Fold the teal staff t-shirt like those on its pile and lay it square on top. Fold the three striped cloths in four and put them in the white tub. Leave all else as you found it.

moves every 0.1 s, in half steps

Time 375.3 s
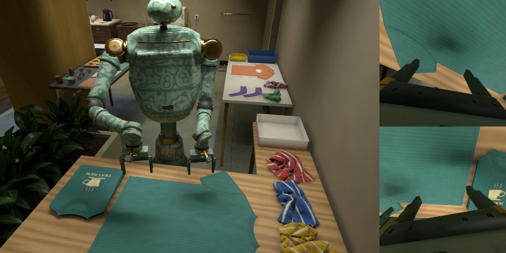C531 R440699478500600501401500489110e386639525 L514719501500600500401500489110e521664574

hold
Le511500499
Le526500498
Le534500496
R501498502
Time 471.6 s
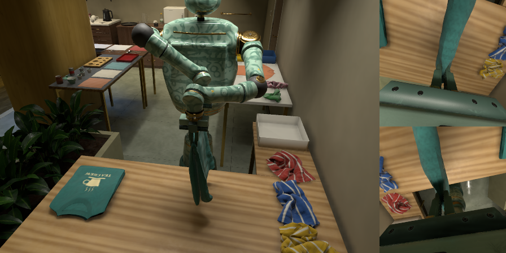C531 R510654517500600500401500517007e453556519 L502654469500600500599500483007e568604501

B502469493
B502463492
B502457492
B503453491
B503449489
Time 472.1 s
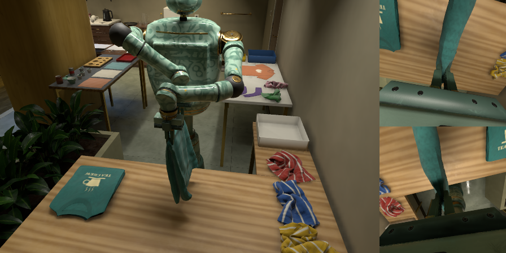C531 R485654520500600500402500520007e430556523 L476654472500600500598500480007e544604502

B503446488
B503444488
B503441488
B503441488
B503441488
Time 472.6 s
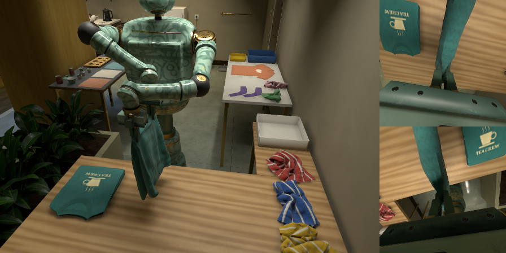C531 R451654525500600500403500525007e396556531 L439654477500600500597500476007e510604505

B503443488
B503445489
B503448489
B503452490
B503456491
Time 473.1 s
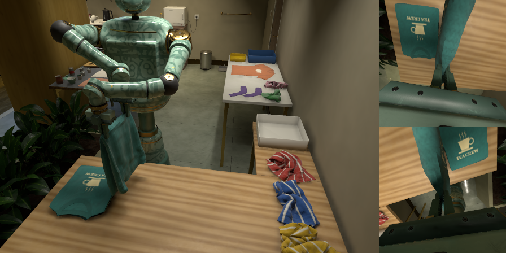C531 R420654531500600500404500528007e365556539 L406654484500600500596500472007e477604508

B502462492
B502468493
B502474495
B501481497
B500489498
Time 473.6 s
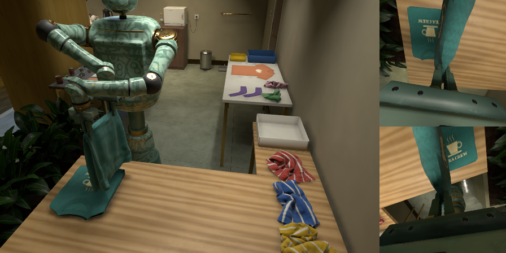C531 R404654534500600500405500530007e348556544 L390654487500600500595500470007e459604511

B500495499
hold
hold
hold
hold
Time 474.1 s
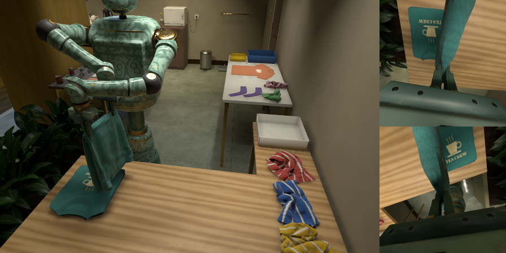C531 R404654534500600500405500530007e347556545 L390654487500600500595500470007e458604511

hold
hold
hold
hold
hold
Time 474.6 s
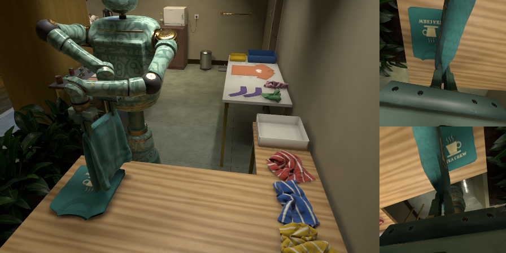C531 R404654534500600500405500530007e347556545 L390654487500600500595500470007e458604511

hold
hold
hold
hold
hold
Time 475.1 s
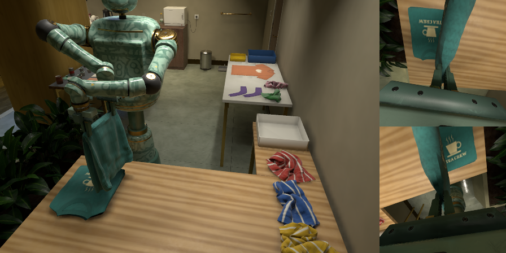C531 R404654534500600500405500530007e347556545 L389654488500600500595500470007e458604511

hold
hold
hold
hold
hold
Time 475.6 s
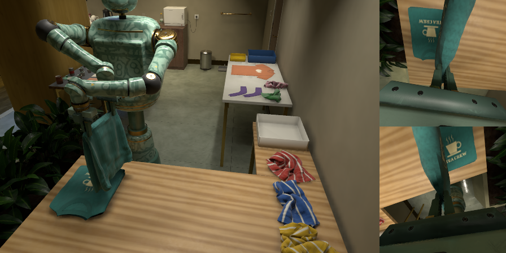C531 R404654534500600500405500530007e347556545 L389654488500600500595500470007e458604511

hold
hold
hold
hold
hold
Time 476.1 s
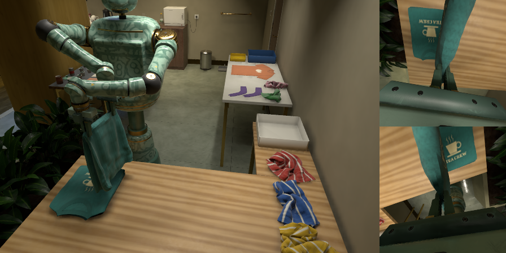C531 R404654534500600500405500530007e347556545 L389654488500600500595500470007e458604511

hold
hold
R490500494501492502500 L502498490501492502500
R477500487500484504500 L501498481500484504500
R470500482501480506500 L502498474501480506500
R466498479501478506500 L503500471501478506500
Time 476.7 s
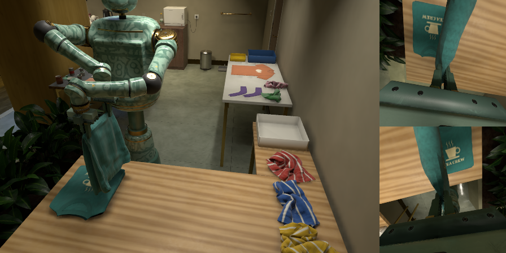C531 R399654531497600501402497519007e344557545 L390654483497600501598503481007e458604511

R464498476501476506500 L502500470501476506500
R461498473499474507500 L502498470499476507500
R456500469500474509500 L503498467499474507500
R454500465500472509500 L504498466500472509500
R452498462500470509500 L504498466498470510500
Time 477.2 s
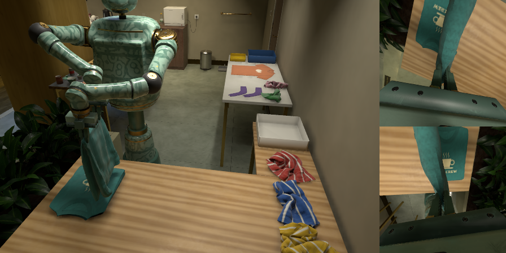C531 R387654523491600500401491494007e337560546 L390654474490599500599510506007e459603511

R452498460498468510500 L504500466498468508500
R450500457497468511500 L504500466498466508500
R449500455496468509500 L503500467498466510500
R449500452496466509500 L503500467497466511500
R448500449497464511500 L502500470496466509500
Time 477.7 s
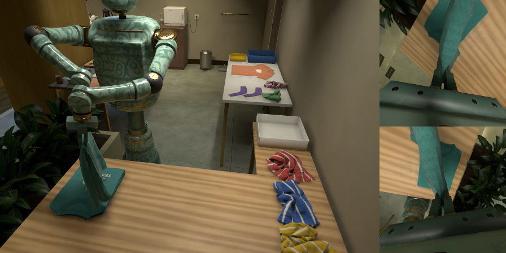C531 R374655510483598493408482464007e331563547 L391655465483598493592519536007e460603510

R448500446497464511500 L503500471495464507500
R447500444496464509500 L501500472495464507500
R449500443493466508500 L499502473494464510500
R450500441493466508500 L498502476494464510500
R454502439493464508500 L499502478493466508500
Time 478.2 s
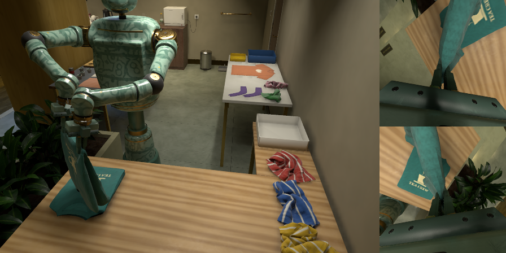C531 R359655494479596483427473438007e325568548 L391655457479596482573528563007e461604511

R453502437493464508500 L498502479492466506500
R456502439492466506500 L494502480492466506500
R460502438491466505500 L492502484492466506500
R461502439491466505500 L492504486493466504500
R463502440489468506500 L492504486493468504500
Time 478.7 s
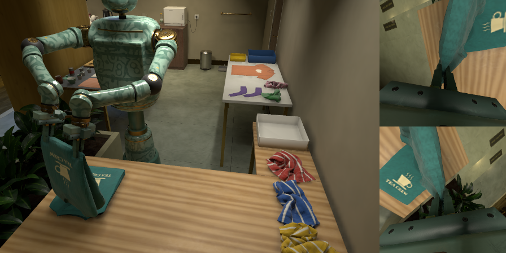C531 R348657478482594471451466420007e322576549 L389657452482594470549535580007e459605511

R468504440491470505500 L491504487493470504500
R471504441491470505500 L491504487491470505500
R475504445490470503500 L489504488493472504500
R477504449492474502500 L488504490492474502500
R478502450492476502500 L489504492492476502500
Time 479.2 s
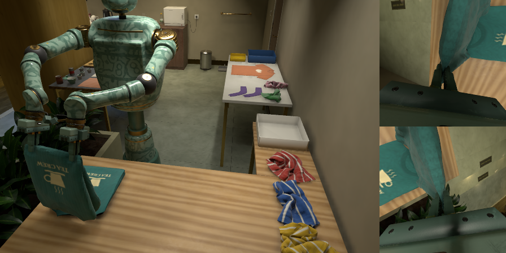C531 R339658462488591461474459412007e323584549 L386658449488591459525542587007e453605513

R482502453491478500500 L490504494494478501500
R486502460493480499500 L492502493494480501500
R489502467494482501500 L493502495494484501500
R494500480 L495500498496490502500
hold
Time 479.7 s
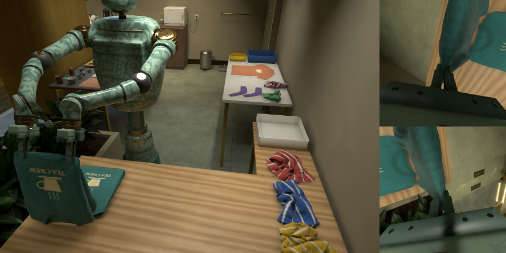C531 R336659454493589456487455412007e328590547 L384659447493589455513546588007e447605514

R502496499
hold
hold
hold
R501498502500498500500
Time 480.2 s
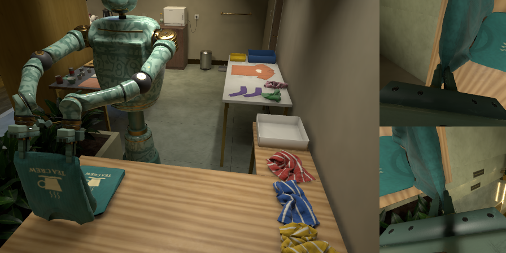C531 R336659454493589455487455412007e328590547 L384659447493589455513546588007e447605514

hold
hold
R501512511496500500500 L501512511
R504526520e474498511 L502526521497498499500
R505532531e473496512 L504532529
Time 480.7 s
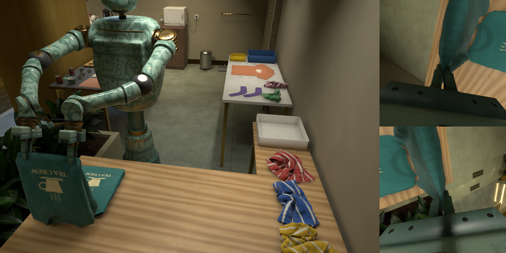C531 R337663457493588454487453413007e326590549 L384663450493588454513547587007e448607515

R504530537 L506530537
R507532546 L508532545e530524502
R509538554 L509538552
R510546561 L510548561
R510554565 L508554566
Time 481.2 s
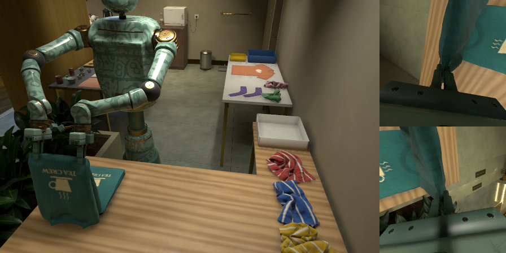C531 R338674470493588454487453413007e317591553 L387674463493588453512547587007e456615516

R510560570 L510560570
R511568576 L511566576
R512570578 L512570578
R510570578 L512572578
R510574578 L510574578
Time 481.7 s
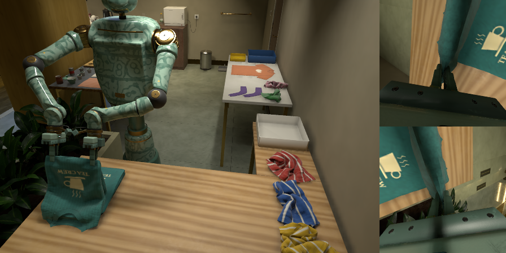C531 R341693491493588454487453413007e310599561 L390693484494588454512547587007e462627523

R512576578e491548530 L510576578
R512578578e495552532 L512576578
R512578578e496554536 L512576578
R511576576e499556537 L512576578
R512574573e504554537 L510574574
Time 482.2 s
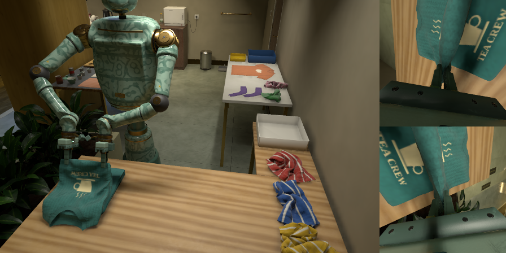C531 R344714511493588454487453413007e308614570 L393714505494588454512547587007e464638534

R510572570e508552536 L510572570
R510566565e510548536 L510568565
R509558559e510542531 L509558559
R508550553e510536527 L508550553
R504528529e507520517 L504528529
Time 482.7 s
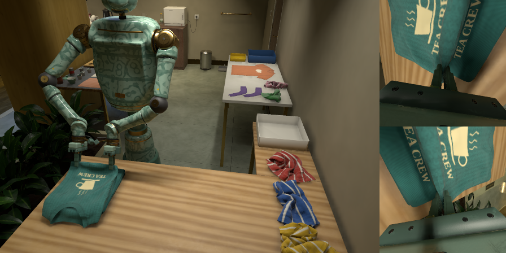C531 R346730527493588454487453412007e311626579 L395730520494588454513547588007e461645544

R503508510e503506505 L503508510
Re500498500
R500500500
hold
hold
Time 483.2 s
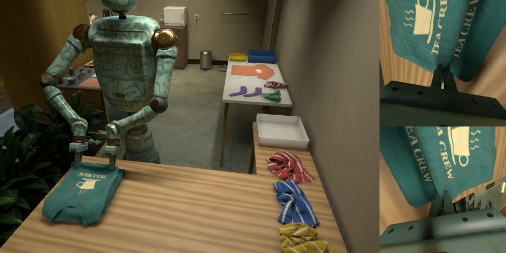C531 R347730527493588454487453413007e311627579 L395730520494588454512547588007e461645545

hold
hold
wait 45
R503514519493500499500 L501514520494500501500
R506528537487500500500 L505528538488500502500
R508530548485500501500 L508530548486500503500
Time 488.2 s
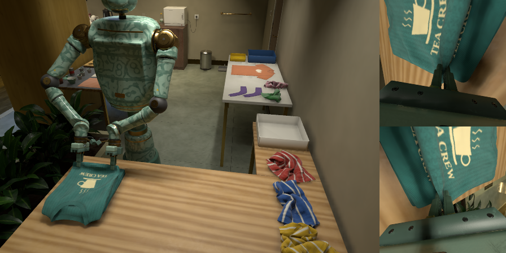C531 R347733531493586450487449415007e312631584 L395733524493586450512551585007e460647549

R506524545486500503500 L507524544486500503500
R505522538486500503500 L505522538486500503500
R506520533488498502500 L505520531488500502500
R503512519 L504512520492500502500
R502504508497500499500
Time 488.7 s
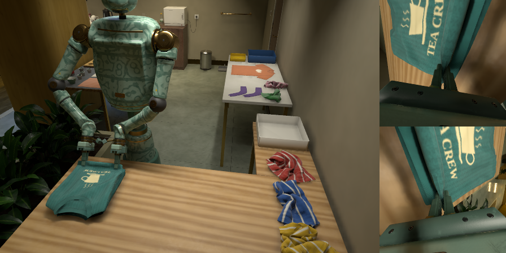C531 R348739540491580441489440421007e314637593 L397739533491580440511560579007e458650558

R501500502
hold
hold
hold
hold
hold
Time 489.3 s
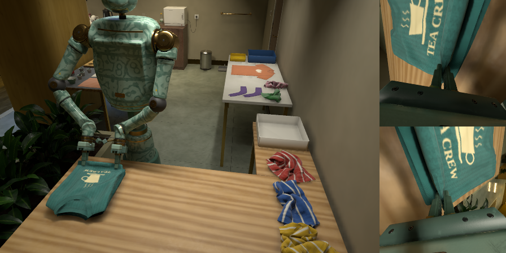C531 R348739540492580441488440421007e314638593 L397739533491580440511560579007e458650558

hold
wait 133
R500496504500500500515 L500496504500500500515
R502492508500500500519 L502492508500500500519
R502492508 L502494508
R502496508 L502496508
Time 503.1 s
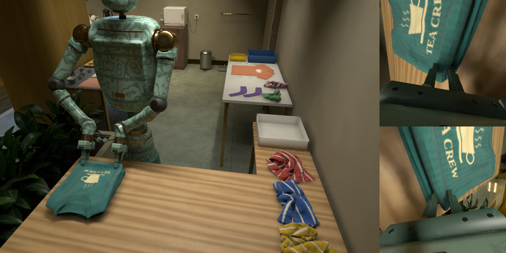C531 R349738542492580441488440421026e313637594 L397738535491580440511560579026e459650558

R502498517e496498505 L503496519e501500502
R504496529e494500510 L505496531
R505492538503500501500e487498514 L506494537504500498500
R506486540509500500508 L506486537510500497508
R504462525519500497500 L502462526519500497500
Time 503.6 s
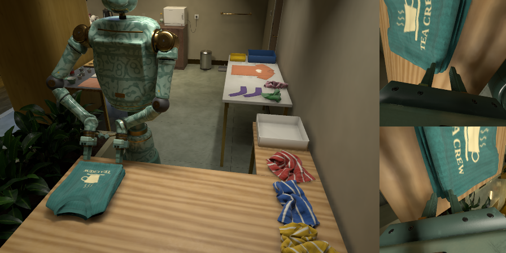C531 R350735550492583445488444418034e310636597 L398735543492583445512556582034e462652559

R503440510525500496509 L502440512525500496503
R500438491526500498500 L499436489525500496500
R496446475523500497503 L497446472521500498503e520484460
R495452469519500497500 L496452466519500497500
R494454467519500497500 L494454467519500497500
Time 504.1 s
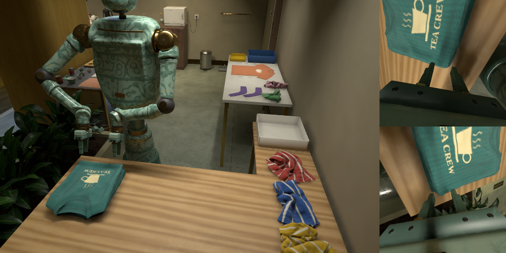C531 R349720546495593463487462408040e302624590 L398720539495593463514537592040e470649551

R495458464520500499500e492456452 L495460464519500497500
R493462458520500499500e499456448 L493464458519500497500
R494464455519500497500e501458452 L493464456519500497500
R493466456519500497500 L493464458519500497500
R493468458517500498500 L493468458517500498500
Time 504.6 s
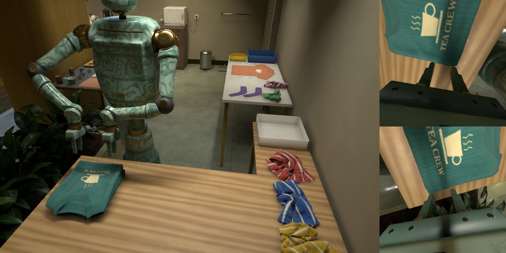C531 R347710535497598480486479403040e301613578 L396710528497598480515520597040e469644542

R494468455517500498500 L494470455515498499500
R494470455517500498500 L493472456515498499500
R491470450517500498500 L492470452517500498500
R488470436520500499500 L490468435519500497500
R487470425520500499500 L487468425519500497500
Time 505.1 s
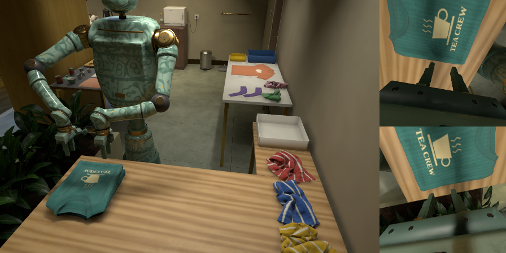C531 R345702520499600496486496401040e306605567 L394702513499600496514504599040e465638534

R493478449512500498500 L491480448512500498500
L497492481504500500500
hold
R500498504
hold
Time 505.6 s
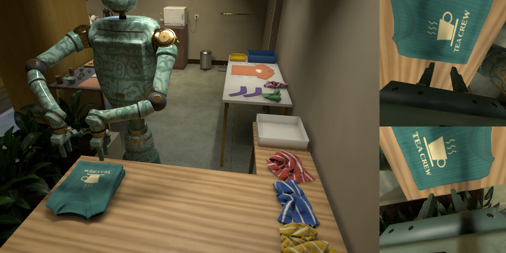C531 R344700515500600500486500401040e309604563 L393700509500600500514500599040e461635531

hold
hold
R500500500 L502500499
hold
hold
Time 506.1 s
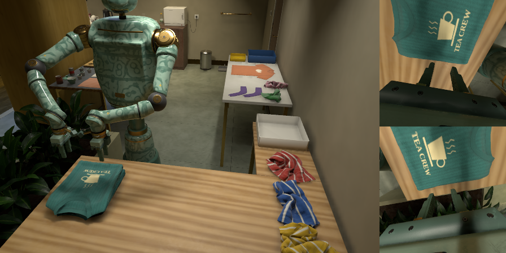C531 R344700515500600500486500401040e309604563 L393701508500600500514500599040e461635531

hold
hold
B500503501
B500509504
B500517506
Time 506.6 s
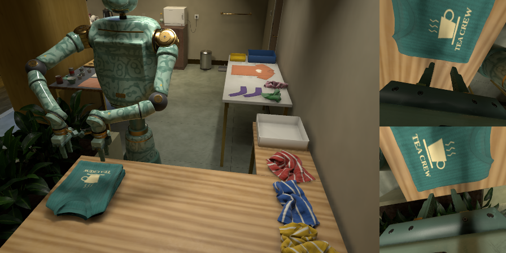C531 R347701514500600500487500401040e311604562 L395700507500600500514500599040e463635530

B500523509
B499529511
R504498500 B499535514
B499540515
B499545517
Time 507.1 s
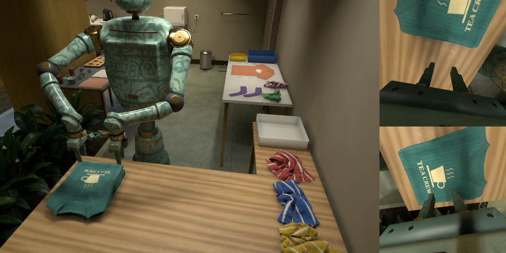C531 R369701506500600500491500400040e329604553 L418701501500600500509500600040e482635528

B499549519
B499552521
B499555522
B499556522
B499558522
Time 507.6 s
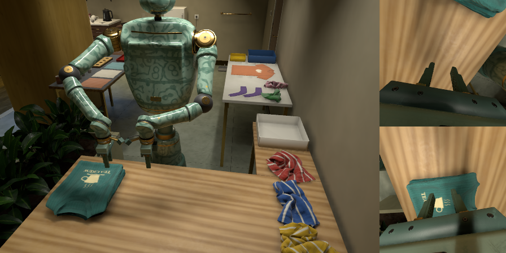C531 R406700495500600500499500400040e361604539 L455701494500600500501500600040e516635526

B499558522
B498557522
B498555522
B499554521
B499551519
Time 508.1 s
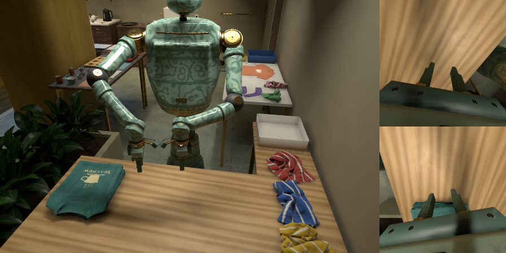C531 R445700487500600500507500400040e397604527 L494701490500600500493500600040e552635527

B499546518
B499543517
B499537514
B500532512
B500526511
